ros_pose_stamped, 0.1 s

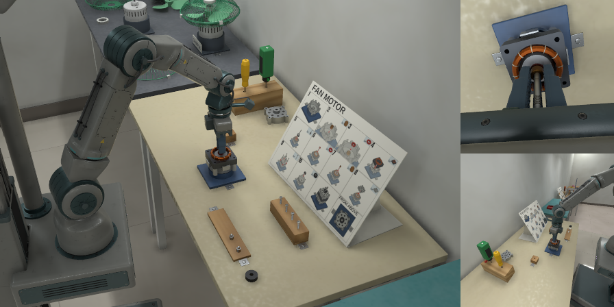R 479 218 103, 0 0 -100, 0 -100 0, 15. Base. Camera 184 -1167 1112, 18 79 -59, 97 -23 -1
pose: {position: {x: 0.4790, y: 0.2177, z: 0.1027}, orientation: {x: 1.000, y: -0.001, z: 0.002, w: 0.002}}
gripper: {position: 0.0147}
base: {forward: 0.0000, left: 0.0000, turn_left: 0.000}

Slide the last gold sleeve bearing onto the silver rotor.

pose: {position: {x: 0.4789, y: 0.2176, z: 0.1024}, orientation: {x: 1.000, y: -0.001, z: 0.002, w: 0.002}}
gripper: {position: 0.0297}
